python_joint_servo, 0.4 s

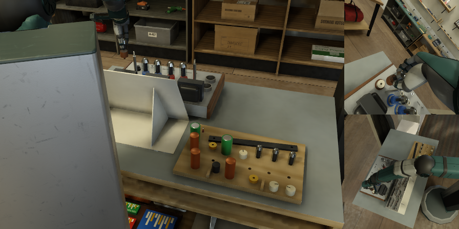R joints 15 78 56 9 0, 770 -176 219, -1 0 -100, 97 -26 -1, 24, tips 16 27 124, 24 65 126, 6 66 125. Torso joints 935. Base. Camera -492 -138 767, 80 -14 -59, -20 -98 -3
arm.servo_j([0.264, 1.369, 0.978, 0.160, -0.002])
arm.gripper.move(0.024)
arm.move_thumb(0.016, 0.027, 0.124)
arm.move_index(0.024, 0.065, 0.126)
arm.move_middle(0.006, 0.066, 0.125)
torso.move(0.935)
base.move(0.000, 0.000, 0.000)

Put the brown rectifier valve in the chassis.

arm.servo_j([0.259, 1.569, 0.769, 0.155, -0.005])
arm.gripper.move(0.009)
arm.move_thumb(0.018, 0.042, 0.120)
arm.move_index(0.023, 0.057, 0.123)
arm.move_middle(0.006, 0.060, 0.124)
